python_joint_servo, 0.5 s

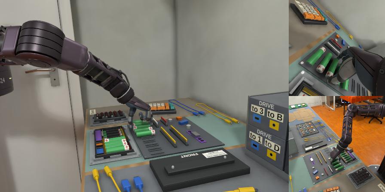R joints 93 29 -117 91 51 -48 78, 589 -76 21, 0 0 -100, 99 11 0, 41, tips 13 2 105, 12 75 105, 5 36 60, -8 34 53, -17 33 48. Torso joints 606. Base. Camera 512 -794 290, 12 97 -22, 99 -14 -5
arm.servo_j([1.618, 0.504, -2.045, 1.581, 0.897, -0.845, 1.357])
arm.gripper.move(0.041)
arm.move_thumb(0.013, 0.002, 0.105)
arm.move_index(0.012, 0.075, 0.105)
arm.move_middle(0.005, 0.036, 0.060)
arm.move_ring(-0.008, 0.034, 0.053)
arm.move_little(-0.017, 0.033, 0.048)
torso.move(0.606)
base.move(0.000, 0.000, 0.000)

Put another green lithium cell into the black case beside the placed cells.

arm.servo_j([1.688, 0.631, -2.036, 1.780, 0.884, -0.918, 1.378])
arm.gripper.move(0.026)
arm.move_thumb(0.013, 0.016, 0.104)
arm.move_index(0.014, 0.060, 0.105)
arm.move_middle(0.005, 0.036, 0.055)
arm.move_ring(-0.008, 0.034, 0.051)
arm.move_little(-0.017, 0.033, 0.045)
